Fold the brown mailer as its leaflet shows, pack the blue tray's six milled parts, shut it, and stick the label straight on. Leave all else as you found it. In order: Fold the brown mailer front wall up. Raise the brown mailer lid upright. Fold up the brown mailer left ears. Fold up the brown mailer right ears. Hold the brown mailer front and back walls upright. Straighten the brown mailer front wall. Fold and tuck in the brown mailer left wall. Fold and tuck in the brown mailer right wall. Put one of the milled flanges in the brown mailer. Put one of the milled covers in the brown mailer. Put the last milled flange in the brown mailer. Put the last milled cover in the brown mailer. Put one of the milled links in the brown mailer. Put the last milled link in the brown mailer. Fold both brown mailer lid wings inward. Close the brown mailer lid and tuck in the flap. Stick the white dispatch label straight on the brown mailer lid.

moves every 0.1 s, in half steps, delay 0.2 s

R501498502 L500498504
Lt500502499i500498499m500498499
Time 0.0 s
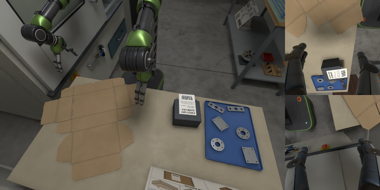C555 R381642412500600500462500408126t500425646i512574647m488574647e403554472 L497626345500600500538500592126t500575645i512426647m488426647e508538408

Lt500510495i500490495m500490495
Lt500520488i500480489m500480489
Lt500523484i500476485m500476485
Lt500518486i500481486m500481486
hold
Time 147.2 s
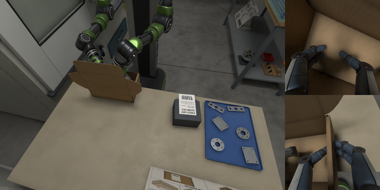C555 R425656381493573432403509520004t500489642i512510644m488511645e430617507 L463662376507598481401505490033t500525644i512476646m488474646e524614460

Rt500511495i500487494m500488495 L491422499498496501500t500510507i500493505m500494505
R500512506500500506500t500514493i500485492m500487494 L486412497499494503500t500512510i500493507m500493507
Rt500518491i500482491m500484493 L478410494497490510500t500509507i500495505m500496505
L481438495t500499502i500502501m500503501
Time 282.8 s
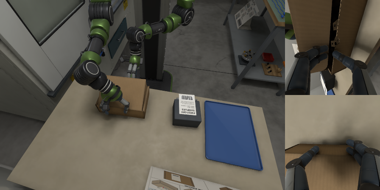C555 R461649331499599485400500506070t500456646i512543647m488543647e447583426 L479647372485552416509586551006t500508639i512485643m488484643e553606465

Lt500525510i500488505m500488505
Lt500518506i500489504m500489504
Lt500505501i500495501m500495501
Li500501500m500501500
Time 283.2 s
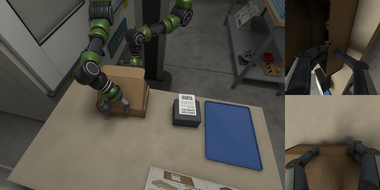C555 R461649331500599486400500506071t500455646i512543647m488543646e447583426 L479650372486558420510581557028t500523646i512478647m488478647e550606463

L501498504
Lt500499500i500503499m500503499
hold
R501494502 L501498504498500501500t500501500i500499499m500499499
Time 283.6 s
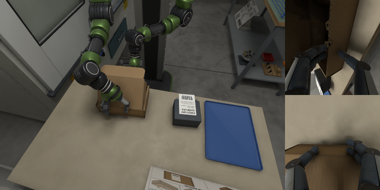C555 R461649331500599486400500506071t500455646i512543647m488543646e447583426 L479650372486559420510581558028t500523645i512478647m488478647e550606463

R501476497500498500500 L502488520486500502500t500502500i500498500m500498500
R504454492500496500500t500501500 L506478538472500505500
R505438490 L510474558462500506500
R504434494501498502500 L511478566458500507500
R503436503505500503500 L511482561458500507500
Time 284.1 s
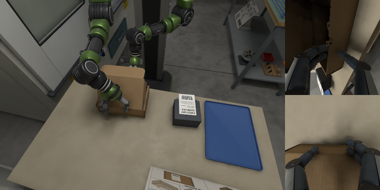C555 R461646330500599486400500504071t500455646i512543647m488543646e447582426 L479649375485553416509585552029t500524646i512477646m488477647e554606466

R504440513511502503500 L508484550458500507500
R504450520518504503500 L506480538458500507500
R505462523520504504500 L504476532458500507500
R506470532521504506500 L505470528458500507500
